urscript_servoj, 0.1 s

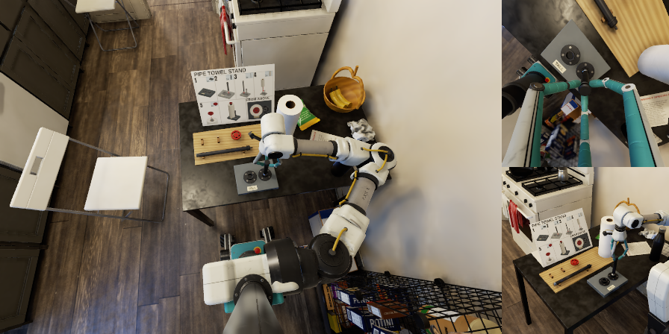R joints 80 49 -72 134 88 -101 154, 450 -140 185, 0 1 -100, 34 -94 -1, 22, tips 0 -17 198, 13 8 199, -18 8 200. Torso joints 316. Camera 89 -14 1075, 37 -5 -93, -15 -99 0
servoj([1.3901, 0.8586, -1.2568, 2.3398, 1.5436, -1.7702, 2.6807])
rq_move(223)
set_thumb([0.000, -0.017, 0.198])
set_index([0.013, 0.008, 0.199])
set_middle([-0.018, 0.008, 0.200])
set_torso([0.316])

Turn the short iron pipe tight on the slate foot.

servoj([1.3909, 0.8607, -1.2568, 2.3407, 1.5466, -1.7739, 2.5271])
rq_move(221)
set_index([0.014, 0.007, 0.199])
set_middle([-0.019, 0.009, 0.200])
